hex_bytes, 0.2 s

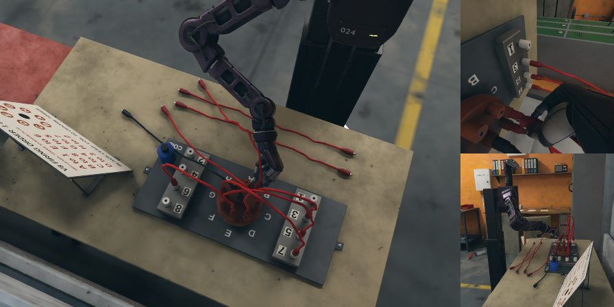R 76 1034 382, -49 57 -65, 80 1 -60, 4, tips 11 27 104, 14 50 106, 6 38 52, -9 36 47, -18 35 42. Base. Camera 1178, 0 91 41, 100 1 0

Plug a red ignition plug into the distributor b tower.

89C805859800800800FFF800800800800800800800800800800800800800800800800800800
